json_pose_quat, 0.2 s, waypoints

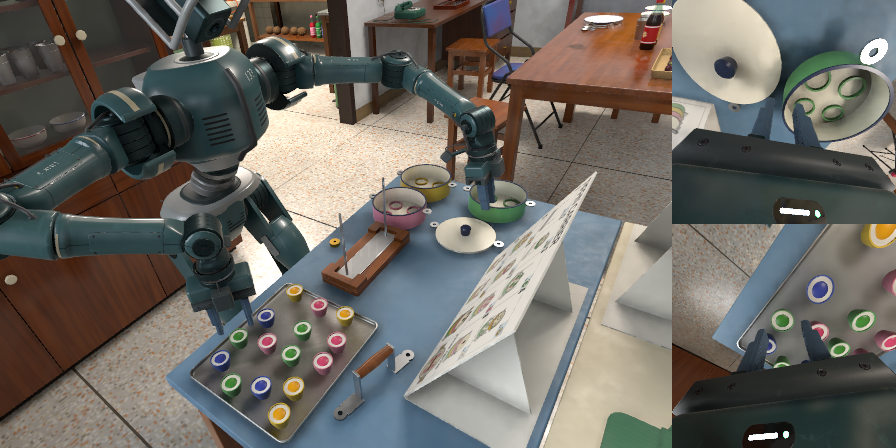R 353 -299 69, 0 0 -100, 57 82 0, 47. L 602 327 62, 21 0 -98, -1 100 0, 27. Base. Camera 899 -582 667, -55 61 -57, 79 61 -11
{"right": {"position": [0.353, -0.299, 0.069], "rotation": [0.001, 0.301, 0.953, 0.001], "gripper": 0.047}, "left": {"position": [0.602, 0.327, 0.062], "rotation": [0.107, -0.003, 0.994, -0.001], "gripper": 0.027}, "base": [0.000, 0.000, 0.000]}

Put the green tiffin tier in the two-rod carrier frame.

{"right": {"position": [0.353, -0.299, 0.068]}, "left": {"position": [0.602, 0.327, 0.046]}}
